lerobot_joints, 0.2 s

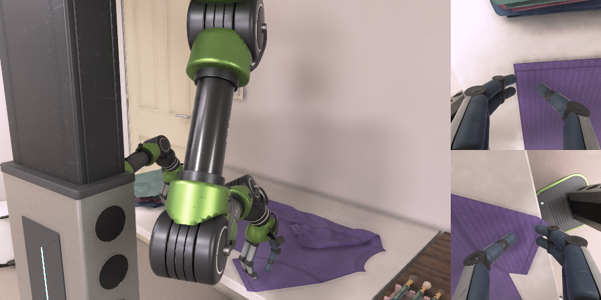R joints -21 -38 127 -29 -60 -131, 279 -194 47, 0 0 -100, -94 34 0, 31, tips 0 -24 146, 12 23 147, -12 23 147. L joints 15 -7 106 23 -66 143, 471 283 47, -1 0 -100, 94 -33 -1, 31, tips 0 25 145, 12 -23 147, -12 -24 147. Torso joints 671. Base. Camera -492 -629 590, 79 56 -25, 58 -81 1
{"right_j1.pos": -21.1, "right_j2.pos": -37.7, "right_j3.pos": 126.9, "right_j4.pos": -29.2, "right_j5.pos": -60.4, "right_j6.pos": -130.7, "right_grip.pos": 24, "right_thumb_x.pos": 0.0, "right_thumb_y.pos": -24.3, "right_thumb_z.pos": 145.9, "right_index_x.pos": 11.5, "right_index_y.pos": 23.3, "right_index_z.pos": 146.9, "right_middle_x.pos": -11.5, "right_middle_y.pos": 23.3, "right_middle_z.pos": 147.0, "left_j1.pos": 14.7, "left_j2.pos": -6.9, "left_j3.pos": 105.7, "left_j4.pos": 23.0, "left_j5.pos": -66.3, "left_j6.pos": 142.8, "left_grip.pos": 25, "left_thumb_x.pos": 0.0, "left_thumb_y.pos": 24.8, "left_thumb_z.pos": 144.9, "left_index_x.pos": 11.5, "left_index_y.pos": -23.3, "left_index_z.pos": 147.0, "left_middle_x.pos": -11.5, "left_middle_y.pos": -23.8, "left_middle_z.pos": 147.0, "t1.pos": 670.9, "forward.pos": 0.0, "left.pos": 0.0, "turn_left.pos": 0.0}

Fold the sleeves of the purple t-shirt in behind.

{"right_j1.pos": -21.6, "right_j2.pos": -37.5, "right_j3.pos": 125.1, "right_j4.pos": -29.0, "right_j5.pos": -58.9, "right_j6.pos": -130.4, "right_grip.pos": 24, "right_thumb_x.pos": 0.0, "right_thumb_y.pos": -24.5, "right_thumb_z.pos": 145.9, "right_index_x.pos": 11.5, "right_index_y.pos": 23.4, "right_index_z.pos": 146.8, "right_middle_x.pos": -11.5, "right_middle_y.pos": 23.5, "right_middle_z.pos": 147.0, "left_j1.pos": 15.2, "left_j2.pos": -6.8, "left_j3.pos": 103.9, "left_j4.pos": 23.0, "left_j5.pos": -64.4, "left_j6.pos": 142.9, "left_grip.pos": 25, "left_thumb_x.pos": 0.0, "left_thumb_y.pos": 25.0, "left_thumb_z.pos": 145.0, "left_index_x.pos": 11.5, "left_index_y.pos": -22.8, "left_index_z.pos": 146.2, "left_middle_x.pos": -11.5, "left_middle_y.pos": -23.7, "left_middle_z.pos": 147.0, "t1.pos": 670.9, "forward.pos": 0.0, "left.pos": 0.1, "turn_left.pos": 0.0}
